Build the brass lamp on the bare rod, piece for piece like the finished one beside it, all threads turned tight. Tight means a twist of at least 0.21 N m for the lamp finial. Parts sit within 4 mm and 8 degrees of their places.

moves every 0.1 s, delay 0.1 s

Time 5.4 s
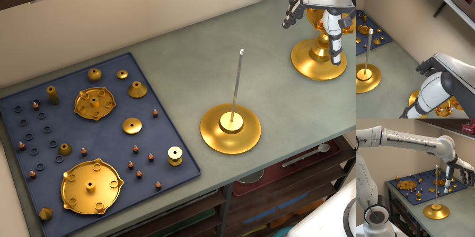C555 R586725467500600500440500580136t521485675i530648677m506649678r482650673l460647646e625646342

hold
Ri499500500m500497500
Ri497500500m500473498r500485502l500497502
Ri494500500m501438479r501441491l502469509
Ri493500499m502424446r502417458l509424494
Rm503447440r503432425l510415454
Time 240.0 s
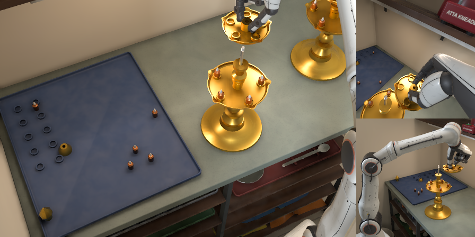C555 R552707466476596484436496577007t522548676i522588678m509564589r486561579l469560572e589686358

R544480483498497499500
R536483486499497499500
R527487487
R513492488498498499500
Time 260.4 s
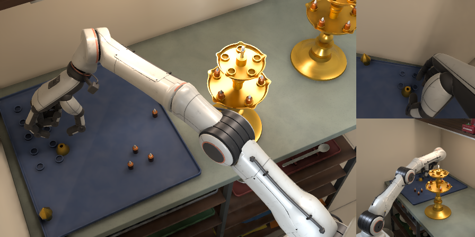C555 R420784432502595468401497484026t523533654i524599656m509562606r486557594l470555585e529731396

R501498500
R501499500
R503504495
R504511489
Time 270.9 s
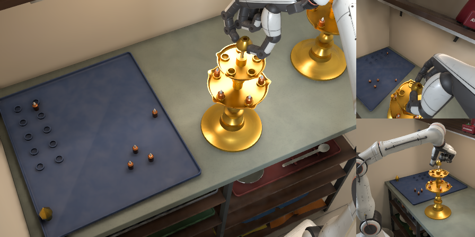C555 R539711447474595480433497574016t524540655i525591656m509564588r485560580l469559572e590685340

R501501500
R501500501
R500501501
R499501501
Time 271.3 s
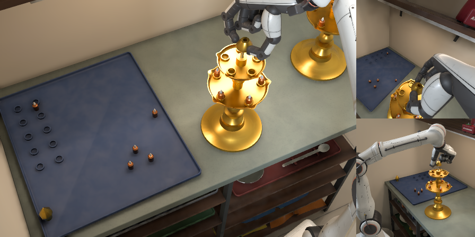C555 R539712447474594480433497574016t524540655i525591656m509564588r485560580l469559572e590685340

hold
R499500499
hold
R501500498
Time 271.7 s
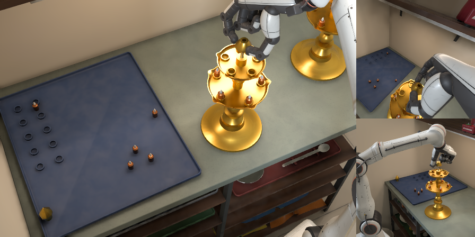C555 R538712447474594480433497574016t524540655i525591656m509564588r485560580l469559572e590685340

hold
R501501500
R501502501
Rt500511496i501490497r500501499
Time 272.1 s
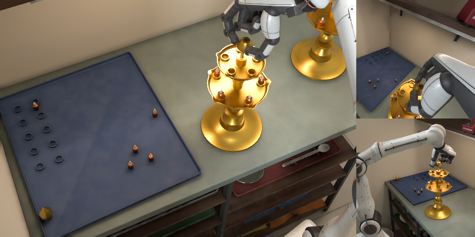C555 R539712447474594480433497574014t525541654i525589656m509564588r485560580l469559572e590685340

hold
hold
hold
R500502501
R499501502
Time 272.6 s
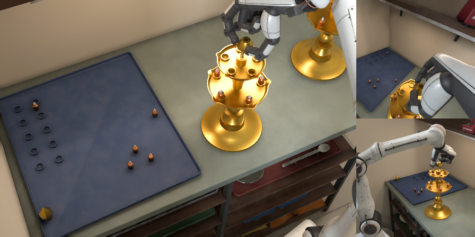C555 R539712447474594480433497574014t525542654i525589657m509564588r486561579l469559572e590685340

R499501501
R499502499
R500502498
R501502497
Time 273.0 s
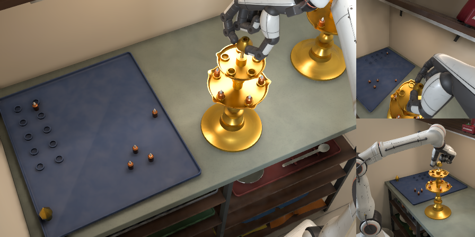C555 R538712447474595480433497574014t524542654i525590657m509564588r486561579l469559572e590685340

R502502498
R503502499
R503502501
R502502502
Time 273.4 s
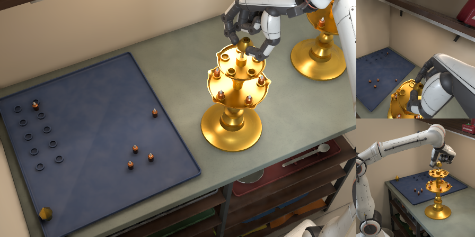C555 R539712447474594480433497574014t524542654i525590657m509564588r486561579l469559572e590685340

R501502503
R500502503
R499502502
R498501500t501508498i502491496
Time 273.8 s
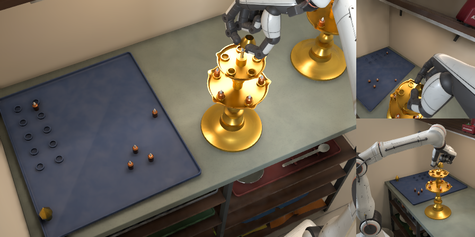C555 R539713448474594480433497574000t525551650i526580653m509564588r486561579l469559572e590685341

R499500498t501504500i501495498
Rt499494504i499503504m500498517r500496514l501496513
Rt499498504i499501505
Rt499502503i499500504r500498511
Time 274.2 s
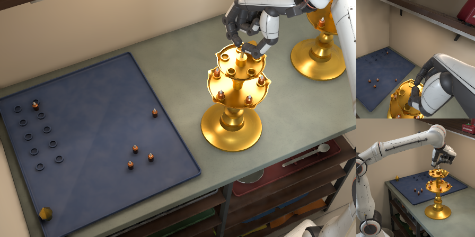C555 R539713447474594480433497574000t525549654i526580656m509561602r486557591l469555582e590685340

Ri501496501
Rt500506500i501494500
R500498500t500497500i499504499
R500490500t500490500i498512499
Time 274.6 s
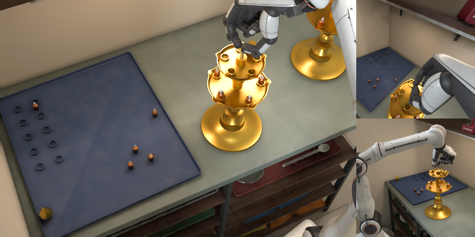C555 R539712447474594480433497574000t524553655i526579657m509562605r486557594l469555585e590685340

R501482500t500484501i498514499
R504479502t499483502i498515500
R508481504i498512500
R515487509t499493501i499508500
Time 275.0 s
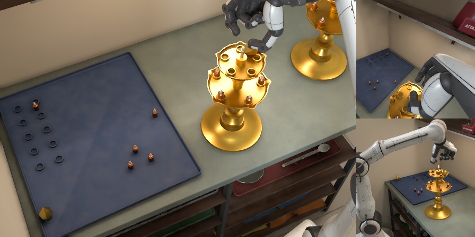C555 R541704449474595480433497574024t523535657i524597656m509562605r486557594l469555585e589685344

R521492513t500498499
R527496517
R529496518t500500498
R525497515
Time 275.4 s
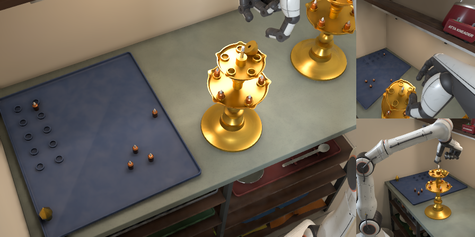C555 R551702455474594480433497574026t523533655i524599656m509562605r486557594l469555585e589685352

R517498510
R509499505
hold
hold
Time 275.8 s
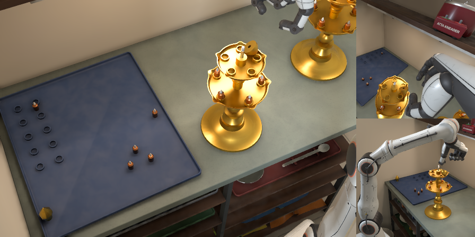C555 R556701458474594480433497574026t523533654i524599656m509562605r486557594l469555585e590686356

hold
Rt500499502i499503503
Rt501491512i498514514
Rt501475521i497532521
Rt502460518i499541514
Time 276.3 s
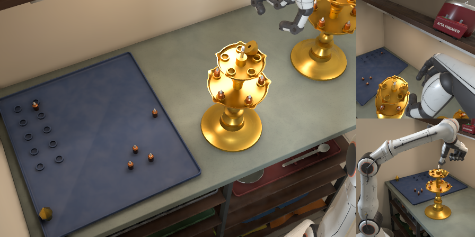C555 R556701458474594480433497574046t524522668i521617673m509562605r486557594l469555585e590686355

Rt499465508i501531503
Rt497479500
hold
Rt498496499i500501500
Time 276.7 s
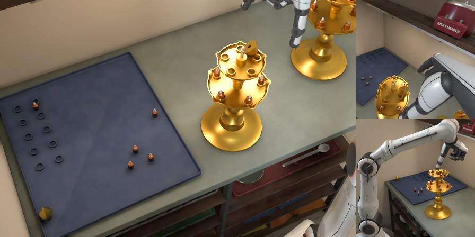C555 R556701458474594480433497574097t522486676i522648676m509562605r486557594l469555585e590686355

hold
Rt500505501i500489502
R502501499498503504500t500512501i500484502
R504503499496506509500t500514501i500483501
R506503499495507511500i499487500
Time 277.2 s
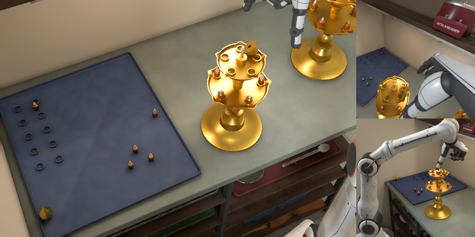C555 R556702458469593479435496576085t521492676i522635678m509562605r486557594l469555585e590685354

R505503499494506511500i499487500
R504503498494506510500t500501498i500487500
R504503498495506510500t500502498i500487500
R505503498495507510500t500508499i500488500
